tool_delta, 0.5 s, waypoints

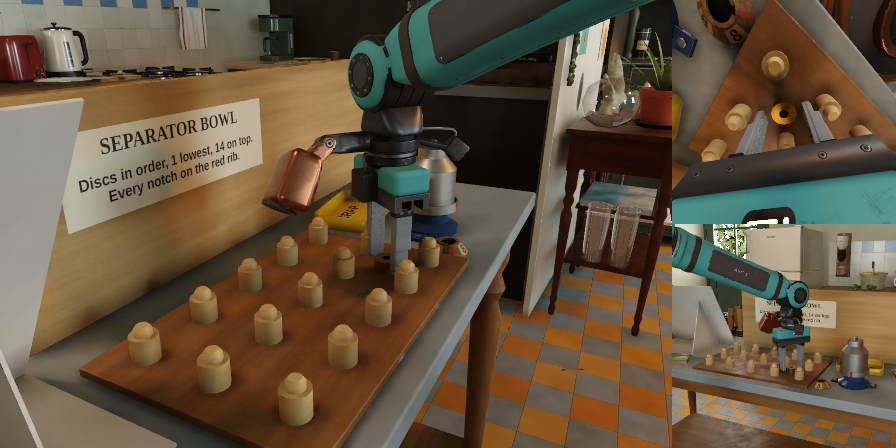R 65 271 622, 0 100 0, 40 0 -91, 50. Camera 306, 0 35 94, 100 1 0

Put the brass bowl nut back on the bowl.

R500499510501500500461
